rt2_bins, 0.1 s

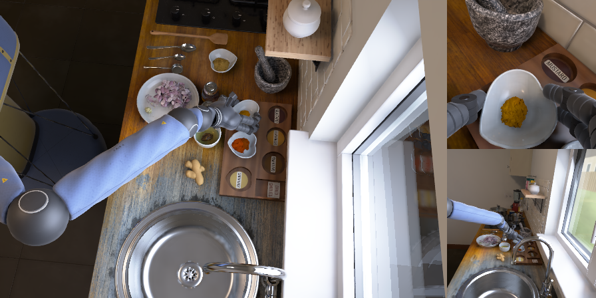R 992 -29 951, 53 47 -70, 74 -67 11, 78, tips 0 -55 176, 15 36 177, -15 55 178. Base. Camera 944 -640 2214, -1 35 -94, 100 9 2

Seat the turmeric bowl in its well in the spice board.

0 128 128 128 128 128 128 116 128 127 128 128 129 128 128 129 128 128 128 128
